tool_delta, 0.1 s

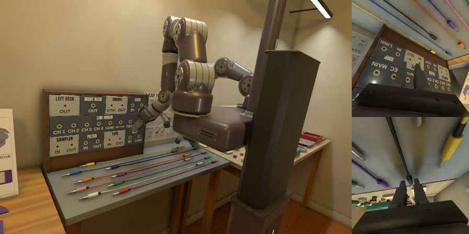R 180 428 1208, 48 77 42, -66 0 75, 22. L -155 267 911, -58 77 27, -41 0 -91, 22. Base. Camera 456, 3 21 98, 99 -12 0

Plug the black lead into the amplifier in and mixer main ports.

R505500506500500500500 L500500500 B500500500
